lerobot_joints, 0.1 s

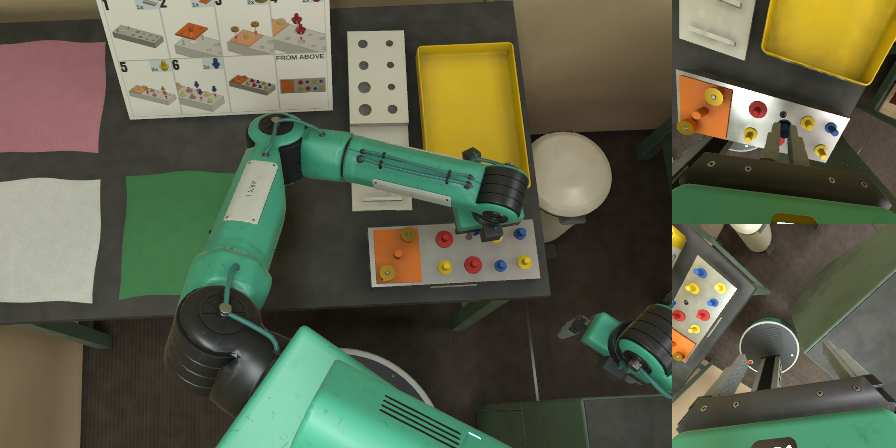R joints 76 56 -78 136 -95 96 -101, 398 -216 1094, 0 0 -100, 0 -100 0, 110. L joints 55 24 -71 105 60 -101 117, 506 46 962, 0 -1 -100, 69 -72 0, 12. Torso joints 759. Base. Camera 88 72 2221, 21 15 -97, 57 -82 0
{"right_j1.pos": 76.4, "right_j2.pos": 56.3, "right_j3.pos": -77.7, "right_j4.pos": 136.1, "right_j5.pos": -94.6, "right_j6.pos": 96.1, "right_j7.pos": -101.3, "right_grip.pos": 100, "left_j1.pos": 55.2, "left_j2.pos": 23.7, "left_j3.pos": -70.7, "left_j4.pos": 105.4, "left_j5.pos": 60.2, "left_j6.pos": -100.6, "left_j7.pos": 117.2, "left_grip.pos": 10, "t1.pos": 758.5, "forward.pos": 0.0, "left.pos": 0.0, "turn_left.pos": 0.0}

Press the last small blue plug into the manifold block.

{"right_j1.pos": 76.4, "right_j2.pos": 56.3, "right_j3.pos": -77.7, "right_j4.pos": 136.1, "right_j5.pos": -94.6, "right_j6.pos": 96.1, "right_j7.pos": -101.3, "right_grip.pos": 100, "left_j1.pos": 54.9, "left_j2.pos": 23.7, "left_j3.pos": -70.9, "left_j4.pos": 105.4, "left_j5.pos": 59.8, "left_j6.pos": -100.3, "left_j7.pos": 117.1, "left_grip.pos": 0, "t1.pos": 758.5, "forward.pos": -0.1, "left.pos": -0.1, "turn_left.pos": 0.0}
